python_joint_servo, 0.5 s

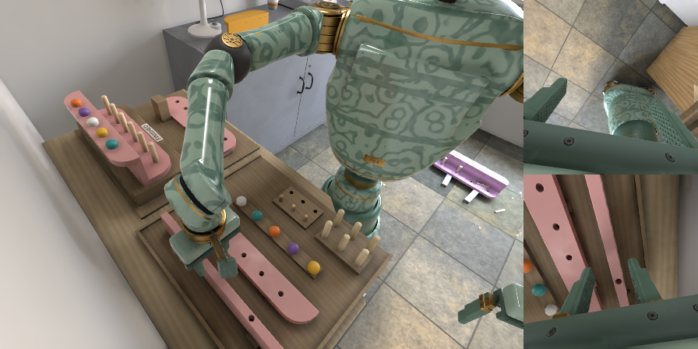R joints 99 25 -111 54 131 -91 -14, 614 -250 130, 0 0 -100, 93 -37 1, 46. L joints 76 49 -74 95 113 -111 80, 498 278 111, 0 0 -100, 0 -100 0, 110. Torso joints 369. Base. Camera 797 -83 638, -63 -25 -74, -42 91 5
right.servo_j([1.732, 0.443, -1.931, 0.951, 2.284, -1.594, -0.250])
right.gripper.move(0.046)
left.servo_j([1.320, 0.851, -1.300, 1.652, 1.979, -1.945, 1.402])
left.gripper.move(0.110)
torso.move(0.369)
base.move(0.000, 0.000, 0.000)

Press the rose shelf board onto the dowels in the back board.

right.servo_j([1.652, 0.402, -1.912, 0.854, 2.252, -1.555, -0.312])
